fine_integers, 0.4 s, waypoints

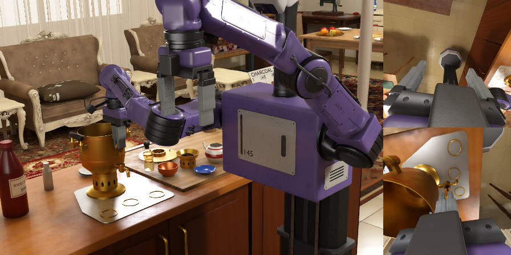R 269 -477 1128, 0 0 -100, -2 100 0, 5. L 561 170 1409, 0 0 -100, 0 -100 0, 94. Base. Camera 1216 903 1684, -64 -71 -29, -73 68 -3
26915,-47713,112823,-301,31406,45,488,56052,16964,140919,-31406,11,-23,9400,0,0,0

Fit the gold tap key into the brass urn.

26876,-47663,111594,-303,31401,53,448,56031,16985,140925,-31406,11,-21,9400,-12,0,3
